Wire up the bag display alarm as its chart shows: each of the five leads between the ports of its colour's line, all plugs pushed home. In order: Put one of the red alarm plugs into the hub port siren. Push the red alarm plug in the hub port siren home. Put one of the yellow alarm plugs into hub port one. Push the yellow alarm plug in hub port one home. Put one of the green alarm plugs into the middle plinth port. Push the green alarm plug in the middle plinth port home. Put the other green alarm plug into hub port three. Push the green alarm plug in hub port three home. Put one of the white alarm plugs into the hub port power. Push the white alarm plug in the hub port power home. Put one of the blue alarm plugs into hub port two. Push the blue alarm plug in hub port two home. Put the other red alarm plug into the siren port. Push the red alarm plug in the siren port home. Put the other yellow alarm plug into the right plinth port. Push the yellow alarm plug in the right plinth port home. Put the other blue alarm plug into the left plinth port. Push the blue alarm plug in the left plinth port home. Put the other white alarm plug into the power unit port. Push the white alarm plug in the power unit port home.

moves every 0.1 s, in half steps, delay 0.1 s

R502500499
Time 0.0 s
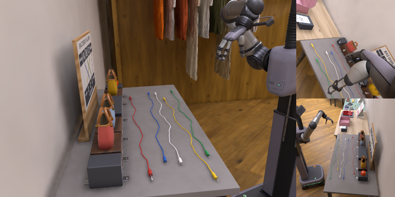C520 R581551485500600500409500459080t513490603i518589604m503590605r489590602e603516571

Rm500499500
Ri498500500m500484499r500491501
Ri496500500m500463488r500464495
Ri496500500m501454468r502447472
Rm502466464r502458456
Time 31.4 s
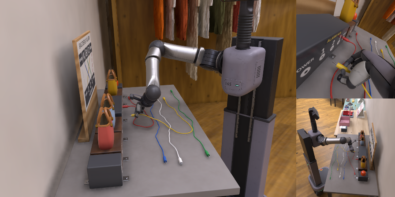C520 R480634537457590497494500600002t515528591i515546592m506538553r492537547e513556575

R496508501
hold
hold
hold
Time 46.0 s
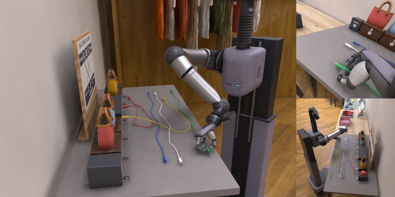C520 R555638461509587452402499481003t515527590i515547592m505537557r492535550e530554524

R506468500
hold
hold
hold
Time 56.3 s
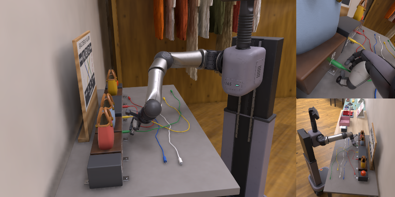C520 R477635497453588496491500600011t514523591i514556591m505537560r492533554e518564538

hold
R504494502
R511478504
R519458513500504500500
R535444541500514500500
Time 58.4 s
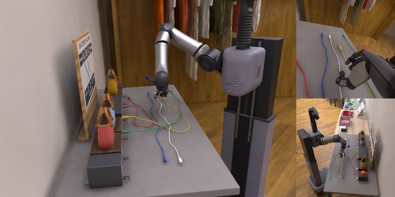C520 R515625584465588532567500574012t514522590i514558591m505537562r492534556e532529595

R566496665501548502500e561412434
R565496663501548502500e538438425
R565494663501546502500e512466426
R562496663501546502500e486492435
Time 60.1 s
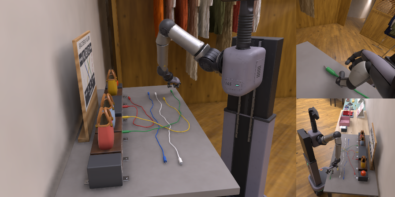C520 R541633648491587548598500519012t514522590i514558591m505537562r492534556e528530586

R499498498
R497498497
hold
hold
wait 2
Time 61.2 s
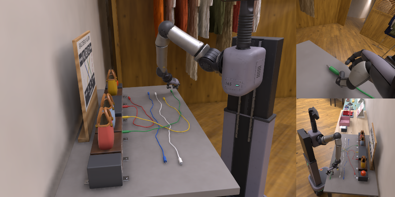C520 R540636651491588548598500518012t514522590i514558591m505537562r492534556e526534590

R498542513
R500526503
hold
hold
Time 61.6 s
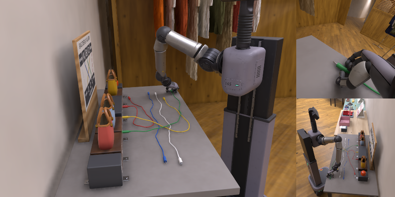C520 R539644654491588548598500518012t514522590i514558591m505537562r492534556e524541594

Rt500504500i500496500
Rt500505500
Ri500495500
Rt500502500i500495500
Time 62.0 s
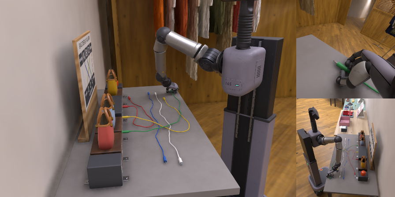C520 R539644654491587548598500518007t514525590i515554591m505537562r492534556e524541594

Rt500501500i501495500
Rt500501500i501495500
Rt500502500i501495500
Rt500499500i500499500
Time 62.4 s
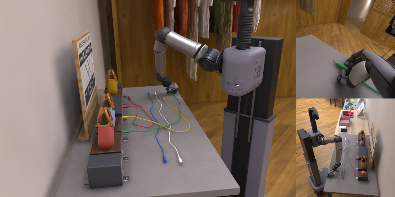C520 R539644654491588548598500518003t515527590i516549592m505537562r492534556e524541594

Rt500503499i500496498m500500499r500500498
Rt501506498i501494497m500500497
Rr500500497
Rm500500497
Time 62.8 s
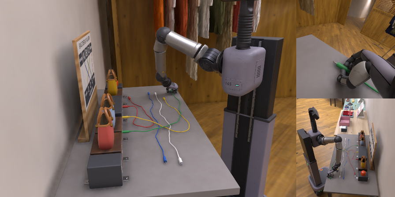C520 R539644654491588548598500518002t515527590i516547592m505537560r492534554e524541594

Rm500500497r500500498
Rt500503499i500497499r500500498
Rt500502499m500500497r500500498
Rm500500499r500501498
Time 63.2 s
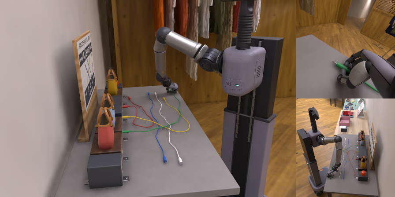C520 R539644654491587548598500518002t515527591i516547592m505537557r492534551e524541594

R502498499
R502484499t500503499
R504466499
R507448499
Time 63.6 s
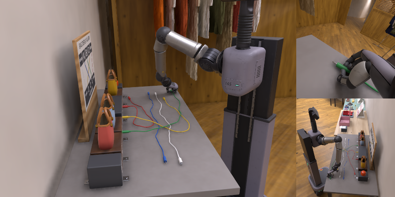C520 R539643654491588548598500518002t514527590i515547592m505537556r492535550e524539594

R509438498
R507450499
hold
hold
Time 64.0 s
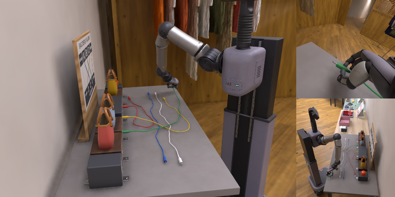C520 R540635654491588548598500518002t514527590i515547592m505537556r492535550e527533591

hold
hold
hold
R496476490500498500500t501505498i501495497
R488456476500492500500t501506498m500501499r500501499
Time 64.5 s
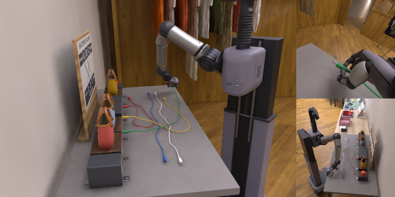C520 R540634654491588548598500518002t514527590i515547592m505537556r492535550e528533591

R466448442500476500500t501507498i501494497m500501498r500501498
R446454407499458498500
R427468376499444498500m500500498e509460382
R415480359499436498500t501507497i502493496r500501499e509470370
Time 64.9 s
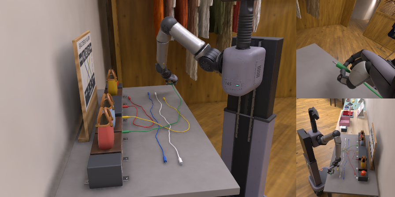C520 R534627645485588546595500531002t515528591i515547592m505538554r492536548e530525579

R411490352499432498500t501508496i502491495e512480370
R410498350497430497500t501509495i502490494e519486378
R410500348496430498500t501511495i501490494
R410502348496430498500t502512494i502489493
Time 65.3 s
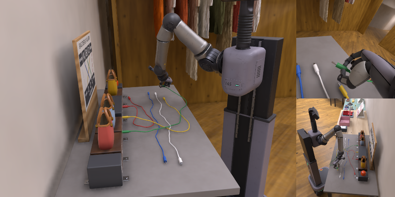C520 R520626622471588537578499563001t514528590i516547592m505537553r492536547e532522559

R409500349497430497500
R409500349497430497500
R407500347499430498500e531502428
R407502347499430498500e527506434
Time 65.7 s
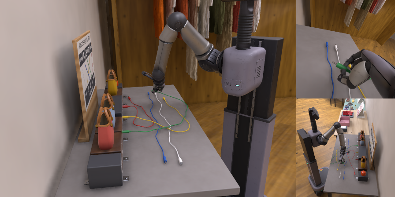C520 R505626599461589523549499587001t514528590i515547592m505537553r492537547e537521547

R406504349499430498500e520512440
R406508351499430498500e512516450
R406518361497432497500e500526455
R410528377499438498500e489538459
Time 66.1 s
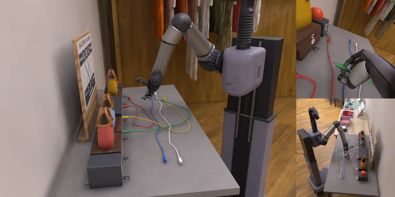C520 R490627575456590507514499599001t514528590i515547592m505537553r492537547e540524538

R424542409499456498500e477548467
R442548445
R464538473
Rt502510495i502490494
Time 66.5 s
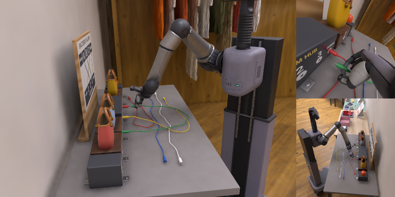C520 R479633562457590497492499600001t514528590i515547592m505537553r492537547e537529535

Rt501506497i501493496
Rt501505498i501494497
hold
hold
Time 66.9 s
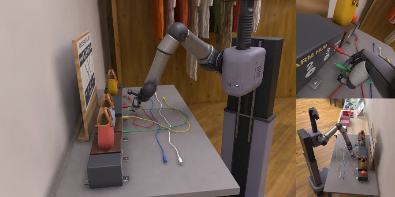C520 R476635560457590496490500600002t514528590i515547592m505537553r492537547e535532534

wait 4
R503498500
hold
hold
R492498499500506503500
R482498500498512504500
R475498498
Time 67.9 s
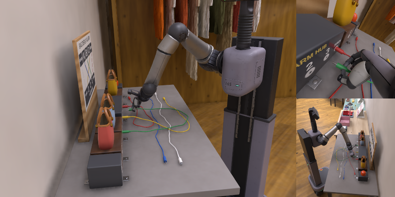C520 R476635560456590497492500600002t514527590i515547592m505537553r492537547e534533535

R473498499500508503500
R475498498
R476498497
R478498496
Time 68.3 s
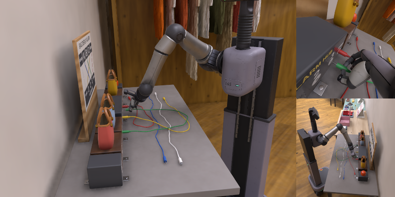C520 R471635560455589498496500600002t514527590i515547592m505537553r492537547e531534537

R479498497
R482498497t502507497i501493496
R486500496t503508496i502492495
Rt503510496i502491494
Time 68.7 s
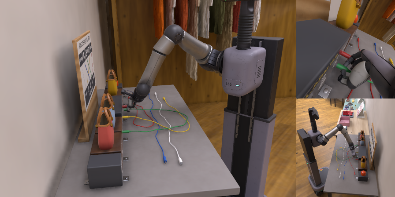C520 R469635560455589499496500600002t513528590i515547592m505537553r492537547e530535538

Rt503511496i502490494
Rt503512495i501489493
Rt504512495i502488493
Rt503509496i501491495
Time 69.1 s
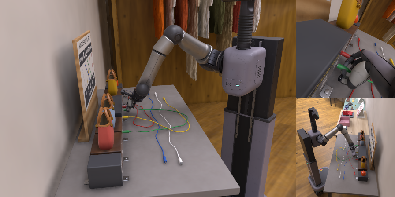C520 R468635560455589499497500600001t513528590i516547592m505537553r492537547e530535538

R500498497t501503499i501497499
R504498499t500499500i500501500
R507498499t500498500i500502500
R513500500t500496500i500503499
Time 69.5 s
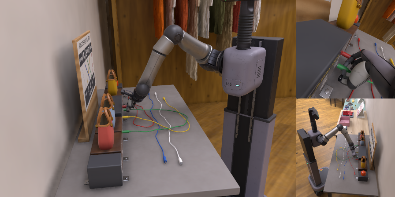C520 R469635560455589498496500600003t512527590i516548592m505537553r492537547e530534538

R524500500t500495501i500504499
R534500500t501496500i500506500m500499504r500498503
R530500501t501500500i499505500m500500505r500499504
Rt502501500m500500505r500499504
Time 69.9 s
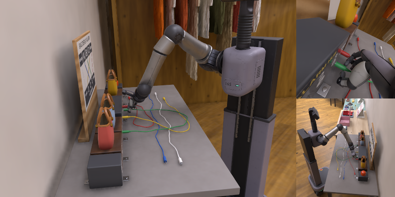C520 R471636560455589498496500600010t512522591i515553591m505537554r492536548e531534537

R508500501i499501500m500500505r500499505
Rt501504500i500496500m500500505r500499505
Rt500505500m500500503
Rt500504500i500495500
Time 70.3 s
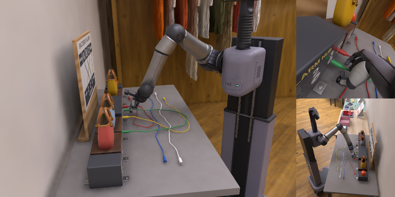C520 R473636560455589498496500600007t514525590i515553591m505537562r492534555e532534536

Ri500496500
Rt500501500i500496500
Rt500501500i500495500
Rt500503500i500495500
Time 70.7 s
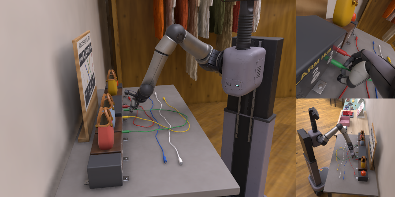C520 R473636560455589498496500600002t514528591i515548592m505537562r492534556e532534536

Rt500504500i500495500
Rt500504500i500499500
Rt501503498i501496498r500500499
Rt501507496i502492496m500500497r500500497
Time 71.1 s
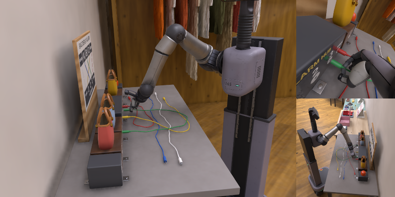C520 R473636560455589498496500600000t514530591i515546592m506537562r492534556e532534536

Rt501510494i502489493
Rr500500498
Rt501510495m500500497r500500498
Ri501490494r500500498
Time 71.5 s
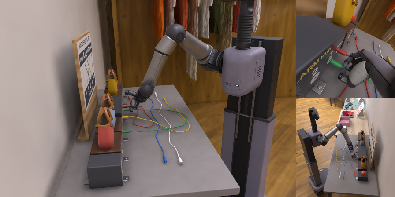C520 R473636560455589498496500600000t514531590i517544592m506537559r492534552e532534536

R503498500m500500497r500500498
R500498500m500500497r500500498
R497496500
R490494498m500500498r500500498
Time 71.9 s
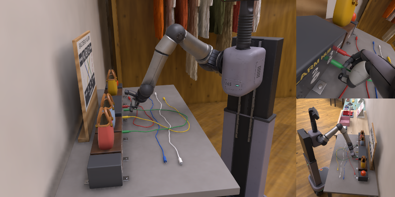C520 R473636560455589498496500600000t514531590i516544592m506537555r492534550e532534536

R486494496
R482496494
R478498493m500501499r500501499
R475500493
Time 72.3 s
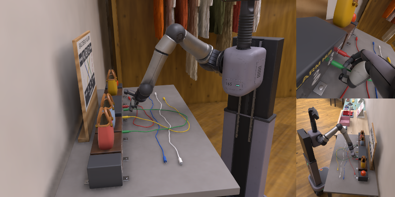C520 R472635560455589498496500600000t513531590i516545592m506537554r492534549e532534537

R476500494
Rr499501499
R496500498
R506498500
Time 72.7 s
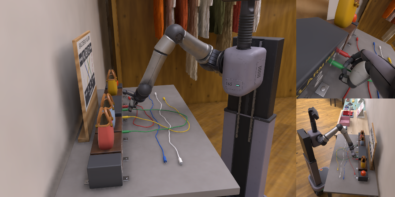C520 R471635560455589499497500600000t512531590i516545592m506538553r491536547e531534538

hold
R506498500
R506498500
hold
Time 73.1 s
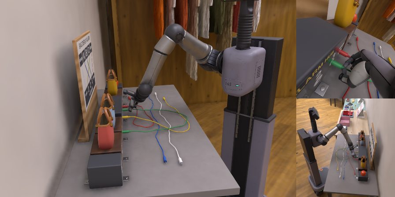C520 R472636560455589498496500600000t513531590i516544592m506538553r491536547e531534537

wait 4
R504498499
hold
hold
Rt502508496i502492495
R504496499t501501499i500500498m500500503r501499503
Rt501493501i499510500m500498506r501499504
Rt500491500i498513500m500499505r501498506
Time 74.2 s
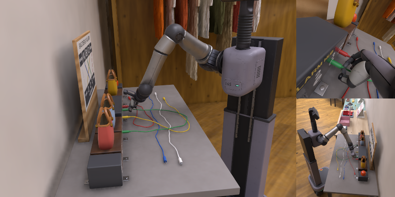C520 R472636560455589498496500600000t514529591i516547591m506537556r492535550e532533537

Rt500491500i499512500r500499506
Rt500495500i500505500m500500504
Ri500501500
hold
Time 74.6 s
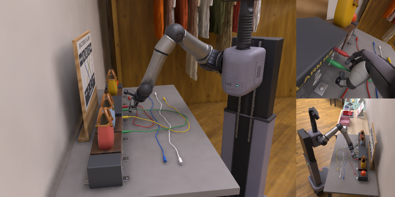C520 R472635560455589498496500600013t514521591i515558591m506536561r492534555e532533537

R506488500e507492496
R514468504500502500500e518476503
R528452520500512500500
R546442550500532500500
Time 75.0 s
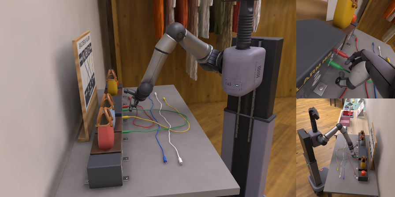C520 R473632561455589499498500600013t514521591i514557591m506536562r492534555e534530537

R559446584501550502500
R569460610501562502500
R572474626501568502500t500501500
R573486633501570502500e489484557
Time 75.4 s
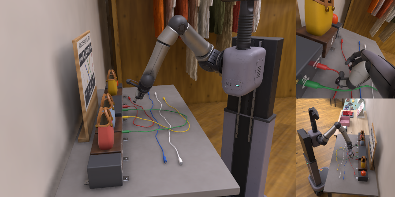C520 R483625576456589512526500597013t514521591i514557591m506536562r492534555e536524545

R570492635501572502500e481492561
R570498635501572502500e477500562
R568498637501572502500e475504572
R569500638501572502500e475506578
